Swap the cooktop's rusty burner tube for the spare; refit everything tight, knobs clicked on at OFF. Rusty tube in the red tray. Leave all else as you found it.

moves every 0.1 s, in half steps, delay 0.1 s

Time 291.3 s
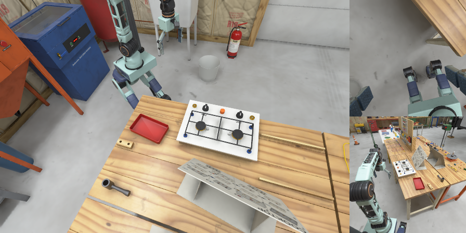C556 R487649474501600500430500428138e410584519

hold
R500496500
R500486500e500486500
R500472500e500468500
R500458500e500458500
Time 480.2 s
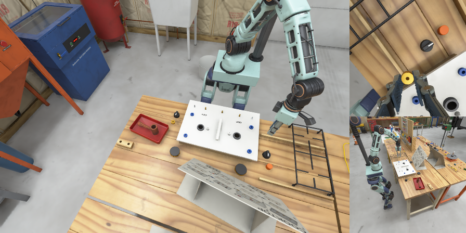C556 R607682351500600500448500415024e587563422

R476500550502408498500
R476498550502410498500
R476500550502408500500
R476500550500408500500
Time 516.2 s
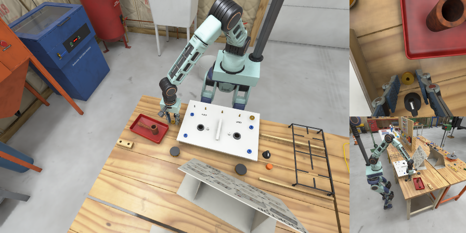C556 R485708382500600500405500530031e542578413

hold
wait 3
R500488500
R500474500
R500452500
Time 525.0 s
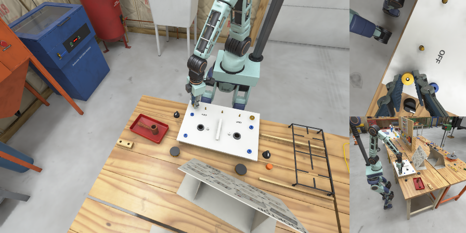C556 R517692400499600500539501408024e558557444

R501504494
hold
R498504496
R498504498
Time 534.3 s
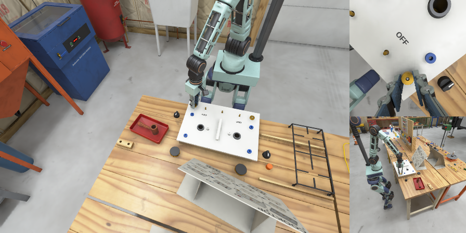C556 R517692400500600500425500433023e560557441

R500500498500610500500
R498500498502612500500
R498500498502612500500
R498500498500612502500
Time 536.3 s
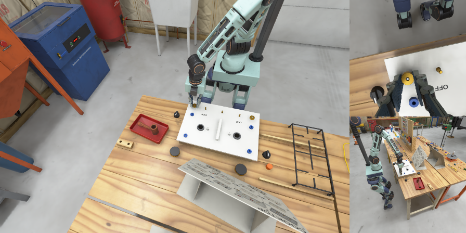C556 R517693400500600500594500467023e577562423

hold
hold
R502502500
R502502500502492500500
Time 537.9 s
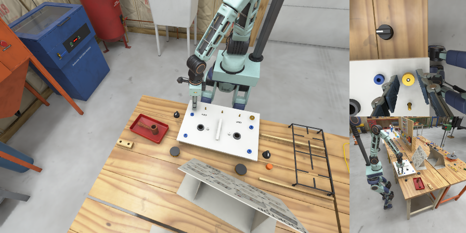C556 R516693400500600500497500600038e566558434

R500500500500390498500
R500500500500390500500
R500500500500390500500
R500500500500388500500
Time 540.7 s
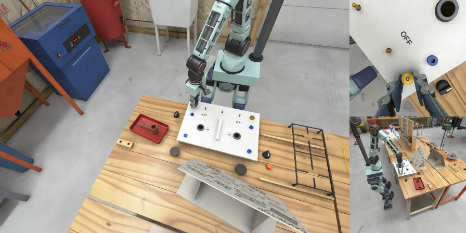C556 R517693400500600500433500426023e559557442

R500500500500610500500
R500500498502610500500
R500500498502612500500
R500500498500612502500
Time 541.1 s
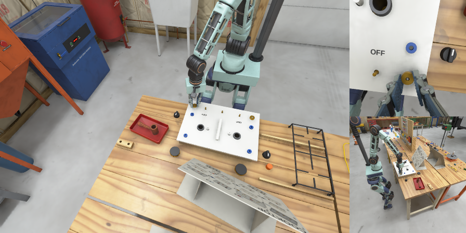C556 R517693401500600500400500501023e561557439

R498500498500610502500
R498500498500610502500
R498500498502612502500
R498500498502610500500
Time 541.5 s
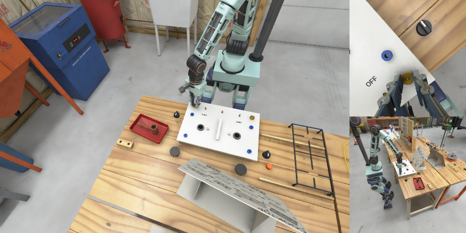C556 R517693401500600500434500575023e563558437

R498500500500612502500
R498500500500612502500
R498500500502610502500e520506480
R498500500502612500500
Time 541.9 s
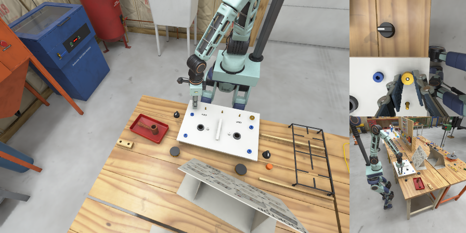C556 R517693400500600499513501599023e566558435

R498500500502612500500
R498500500502610500500
R498500500502612500500
R498500502502612500500
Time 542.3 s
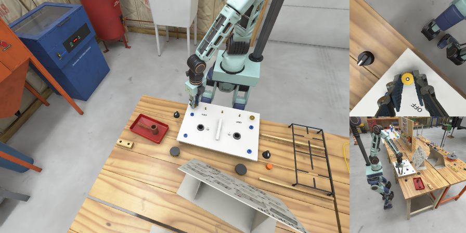C556 R517693400500600499583500556023e570559430

R498500502502612500500
R498500502502610500500
R498500500502602500500e531516463
R500500500502564500500
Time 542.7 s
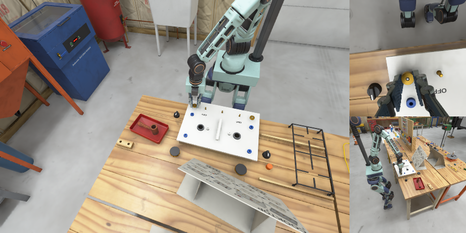C556 R517693400500600499597500476023e575561425

R500500500502522500515
hold
hold
hold
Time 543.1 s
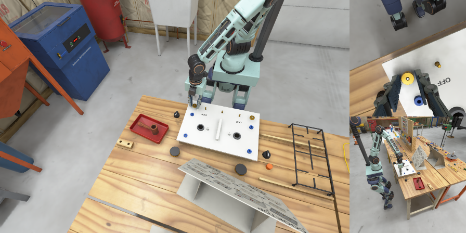C556 R517693400500600500591500458038e577563422

R500500502500492500500
R500500502500452500500
R500500500500410500500
R500500500500392500500
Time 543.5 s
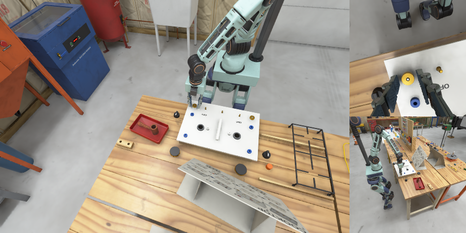C556 R517693400500600500598500482038e576562423

R500500500500390500500
R500500500500390498500
R500500500500390498500
R500500500498388500500
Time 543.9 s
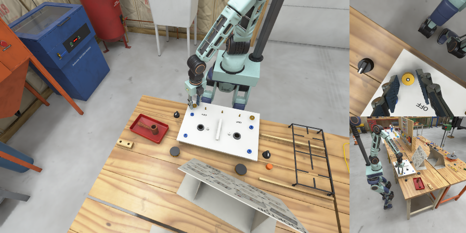C556 R517693400500600500579500562038e571560429

R500500502498390500500
R500500500500388500500
R500500500500390500500
R500500500500388498500
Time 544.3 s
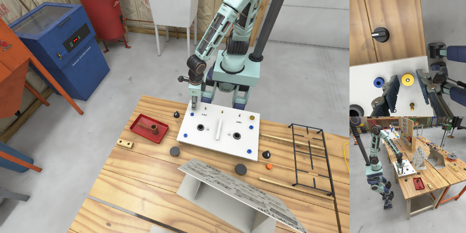C556 R517693400500600500506500600038e567558434

R500500500500390498500
R500500500500390500500
R502500500500390500500
R500500500500392498500
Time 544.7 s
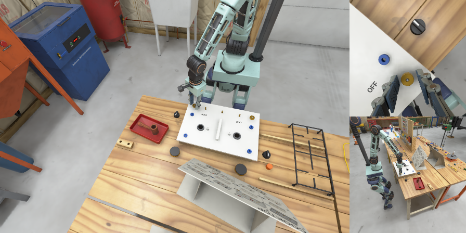C556 R517693400500600500429500571038e564558437

R498500500498392498500
R500500500498388500500
R502500500500390500500
R500500500500390500500
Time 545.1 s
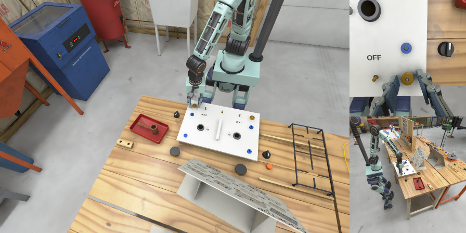C556 R517693400500600500400500495038e561558439

R498500500500388500500
R500500500500388500500
R502500500500390498500
R500500500500388498500
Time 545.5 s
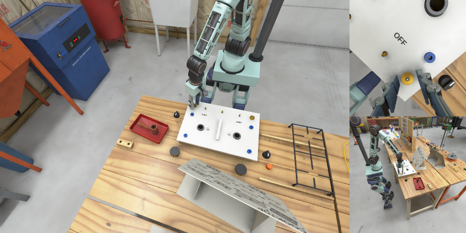C556 R517693400500600500438500421038e559557441

R500500500498390500500
R500500500498390500500
R500500500500398500474
R500500500500438500500
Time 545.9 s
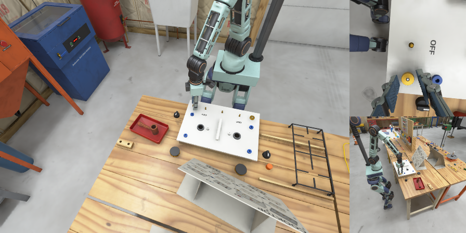C556 R517693400500600500517500401038e557557443

R500500500500478500500
hold
hold
hold
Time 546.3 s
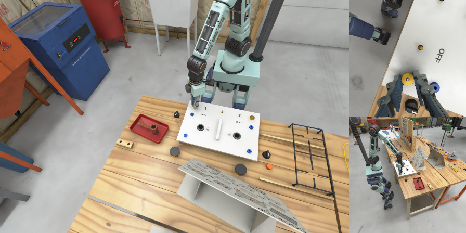C556 R517693400500600500535500406023e557557444

hold
hold
R500500500500546500500
R500500500500594500500
R500500500500612500500
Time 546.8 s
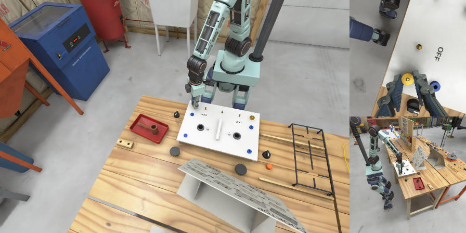C556 R517693400500600500522500402023e557557444

R500500500500612500500
R500500500500612500500
R500500500502612500500
R500500500502612500500e514500483
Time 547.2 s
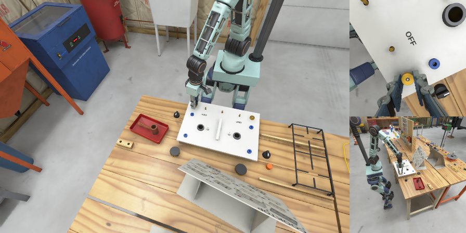C556 R517693400500600500441500419023e559557442

R500500500502610500500
R500500500502612500500
R500500500502612500500
R500500500502612500500
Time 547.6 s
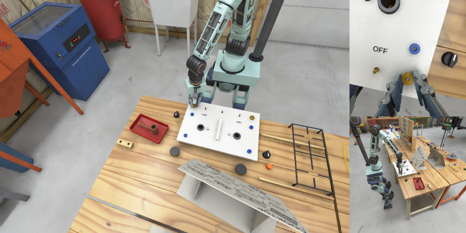C556 R517693400500600500400500490023e561558439

R500500500502610502500
R500500500500608502500
R498500500500610502500
R498500500502612500500
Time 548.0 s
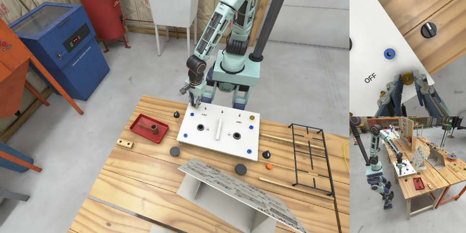C556 R517693400500600500426500568023e563558437

R498500500502612500500
R498500500502610502500
R500500500502610502500
R498500500502610502500
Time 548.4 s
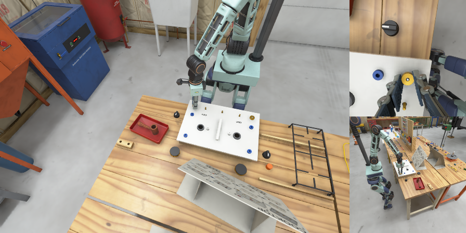C556 R517693400500600500503500600023e566558434

R498500500502612500500e522508478
R498500500502612500500
R498500500502610500500
R498500500502610500500
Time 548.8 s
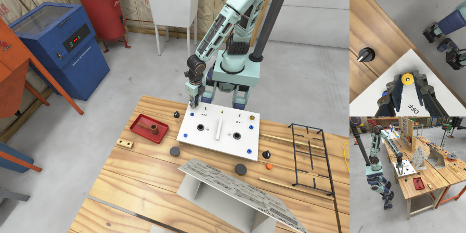C556 R517693400500600499577500564023e570560430

R500500500502610500500
R500500500502612500500
R500500500502602500500
R498500500502564500500
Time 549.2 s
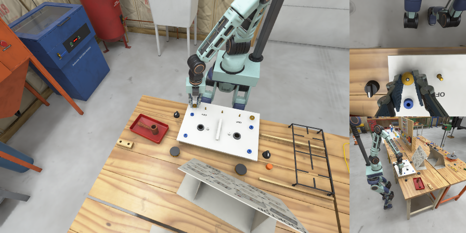C556 R517693400500600499599500485023e575562425

R500500500502522500515
hold
hold
R500500500
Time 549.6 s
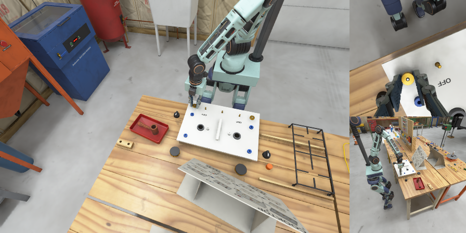C556 R517693400500600500591500458031e577563422

R500500500500492500500
R500500500500452500500
R500500500500408500500
R500500500500388500500
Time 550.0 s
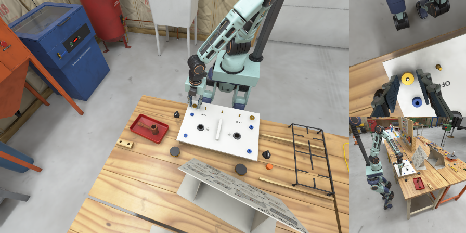C556 R517693400500600500598500482038e574561425

R500500500500386500500
R500500500498386498500
R500500500498384498500
R500500502500386500500
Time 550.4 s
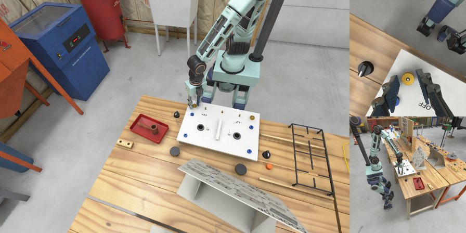C556 R517693400500600500584500555038e570560429

R500500500500386500500
R500500500500386500500
R500500500500386500500
R502498500500386498500
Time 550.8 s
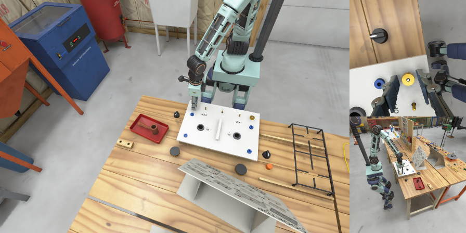C556 R516693400500600500511500599038e566559434

R500498500500386498500
R498500500498386498500
R500500502498388500500
R500500500500386500500
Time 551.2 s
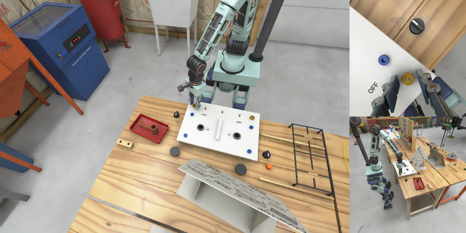C556 R517693400500600500431500572038e563558437

R500500500500386500500
R500500500500386500500
R500500500500394498474
R500500500500436498500
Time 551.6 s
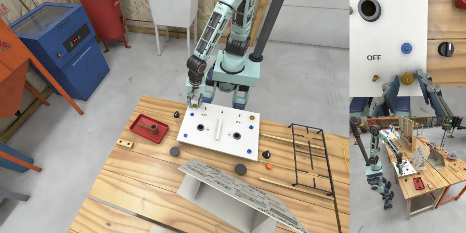C556 R517693400500600500400500494038e561558440

R500500500500478500500
hold
hold
R500500500500500500500
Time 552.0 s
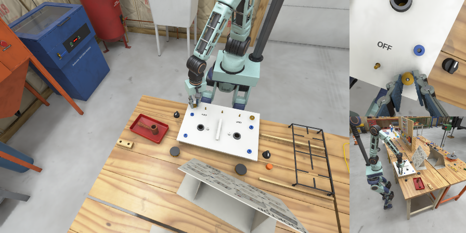C556 R517693400500600500406500465023e560558440

hold
hold
R500500500500546500500
R500500500500592500500
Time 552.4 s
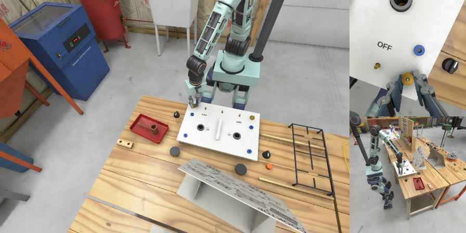C556 R517693400500600500406500465023e560558440

R500500500500610502500
R500500500500608502500
R500500500502610500500e514500483
R500500500502608500500
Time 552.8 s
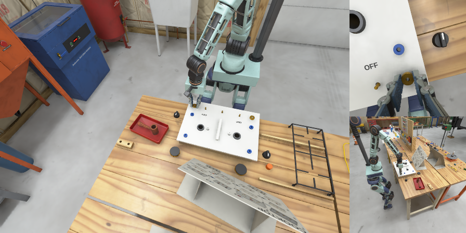C556 R517693400500600500408500540023e562558439

R500500500502608502500
R500500500502608502500
R500500500502610500500
R500500500502610500500
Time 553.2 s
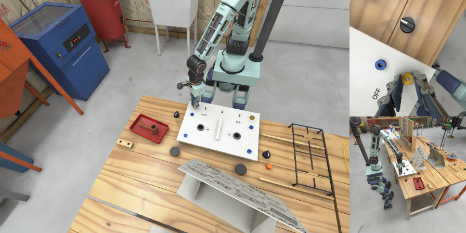C556 R517693400500600500466500594023e565558435

R500500500502608500500
R500500500502608502500
R500500500502610500500
R498500500502606500500e522508476
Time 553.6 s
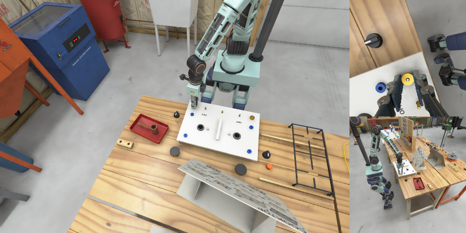C556 R517693400500600500557500582023e568559432

R500500500502584500500
R500500500502562500500
R500500500502554500500
R498500500500552500500
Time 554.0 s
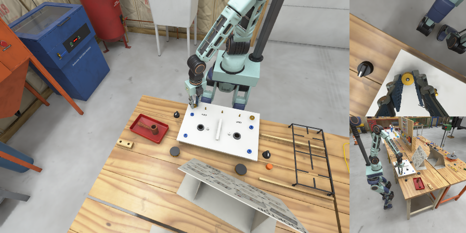C556 R517693400500600500591500541023e571560429

R498500500500552500500
R500500500502550500500
R500500500502530500500
R500500500500512500500
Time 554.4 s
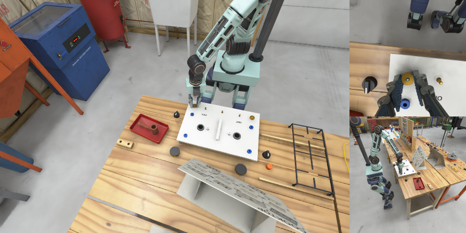C556 R517693400500600500600500503023e574561426

hold
hold
R498500500500502500517
hold
